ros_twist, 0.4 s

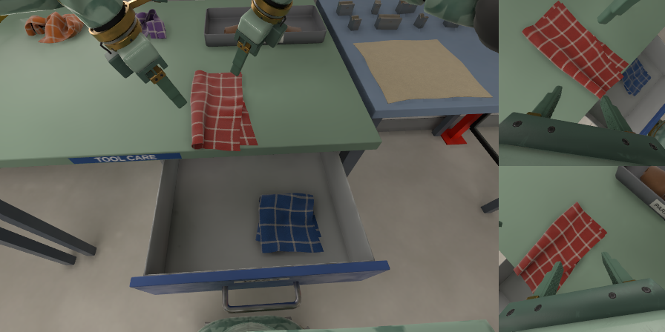R 669 -22 965, 24 32 -91, 84 -54 3, 72. L 568 131 967, 12 -31 -94, -85 -52 6, 72. Base. Head -3 56. Camera 176 -4 1270, 56 -3 -83, -5 -100 0

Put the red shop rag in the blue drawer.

right_twist: {linear: {x: -0.037, y: 0.003, z: -0.019}, angular: {x: 0.18, y: -0.02, z: 0.65}}
right_gripper: {position: 0.072}
left_twist: {linear: {x: 0.041, y: -0.010, z: -0.010}, angular: {x: 0.11, y: -0.03, z: -0.59}}
left_gripper: {position: 0.072}
cmd_vel: {linear: {x: 0.000, y: 0.000}, angular: {z: 0.000}}
head: {pan: 0.00, tilt: 0.00}
